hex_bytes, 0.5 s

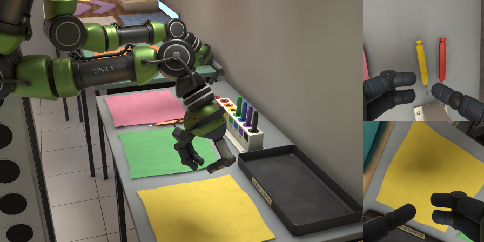R 46 487 723, 1 100 0, -79 0 61, 17, tips 0 -18 129, 12 17 131, -12 17 131. L 86 556 1350, 21 97 12, 97 -22 7, 17, tips 0 18 129, 12 -17 131, -12 -16 130. Base. Camera 634, 0 46 89, 100 0 0

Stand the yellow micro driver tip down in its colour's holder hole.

800800800800800800DCB80080080080080080080080080088180D9C5895764619DD1800800800800800800800800800800800800
